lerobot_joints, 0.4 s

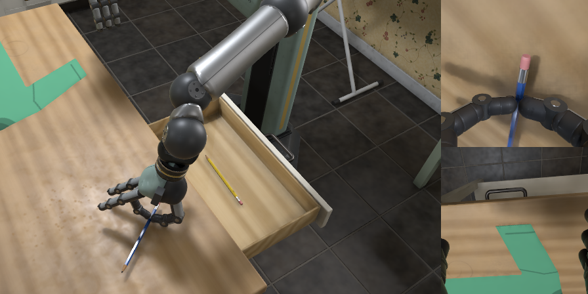R joints 137 -15 -133 55 -78 68 58, 578 36 1033, 0 0 -100, 0 100 0, 126, tips 0 -75 145, 23 74 147, 0 74 147, -23 74 147. L joints -59 143 19 47 -40 49 68, 711 559 878, 31 -6 -95, -62 74 -24, 1, tips 0 13 129, 23 -93 137, 0 -6 131, -23 -93 137. Torso joints 548. Camera 936 1043 1709, -42 -52 -75, -83 55 8
{"right_j1.pos": 137.3, "right_j2.pos": -14.7, "right_j3.pos": -133.0, "right_j4.pos": 54.9, "right_j5.pos": -77.6, "right_j6.pos": 67.7, "right_j7.pos": 58.2, "right_grip.pos": 100, "right_thumb_x.pos": 0.0, "right_thumb_y.pos": -75.3, "right_thumb_z.pos": 145.1, "right_index_x.pos": 23.0, "right_index_y.pos": 73.6, "right_index_z.pos": 146.7, "right_middle_x.pos": 0.0, "right_middle_y.pos": 73.6, "right_middle_z.pos": 146.7, "right_ring_x.pos": -23.0, "right_ring_y.pos": 73.6, "right_ring_z.pos": 146.7, "left_j1.pos": -58.5, "left_j2.pos": 142.7, "left_j3.pos": 19.5, "left_j4.pos": 47.0, "left_j5.pos": -39.8, "left_j6.pos": 49.5, "left_j7.pos": 67.6, "left_grip.pos": 1, "left_thumb_x.pos": 0.0, "left_thumb_y.pos": 12.8, "left_thumb_z.pos": 129.2, "left_index_x.pos": 23.0, "left_index_y.pos": -92.9, "left_index_z.pos": 137.3, "left_middle_x.pos": 0.0, "left_middle_y.pos": -5.6, "left_middle_z.pos": 130.6, "left_ring_x.pos": -23.0, "left_ring_y.pos": -93.0, "left_ring_z.pos": 137.2, "t1.pos": 547.8}

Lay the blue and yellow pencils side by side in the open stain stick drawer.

{"right_j1.pos": 137.3, "right_j2.pos": -14.7, "right_j3.pos": -133.0, "right_j4.pos": 54.9, "right_j5.pos": -77.6, "right_j6.pos": 67.7, "right_j7.pos": 58.2, "right_grip.pos": 100, "right_thumb_x.pos": 0.0, "right_thumb_y.pos": -75.3, "right_thumb_z.pos": 145.1, "right_index_x.pos": 23.0, "right_index_y.pos": 73.6, "right_index_z.pos": 146.8, "right_middle_x.pos": 0.0, "right_middle_y.pos": 73.6, "right_middle_z.pos": 146.8, "right_ring_x.pos": -23.0, "right_ring_y.pos": 73.6, "right_ring_z.pos": 146.8, "left_j1.pos": -57.6, "left_j2.pos": 143.5, "left_j3.pos": 18.6, "left_j4.pos": 46.2, "left_j5.pos": -40.4, "left_j6.pos": 51.1, "left_j7.pos": 67.4, "left_grip.pos": 0, "left_thumb_x.pos": 0.0, "left_thumb_y.pos": 10.9, "left_thumb_z.pos": 128.1, "left_index_x.pos": 23.0, "left_index_y.pos": -93.1, "left_index_z.pos": 136.8, "left_middle_x.pos": 0.0, "left_middle_y.pos": -2.6, "left_middle_z.pos": 129.5, "left_ring_x.pos": -23.0, "left_ring_y.pos": -91.0, "left_ring_z.pos": 138.6, "t1.pos": 547.8}
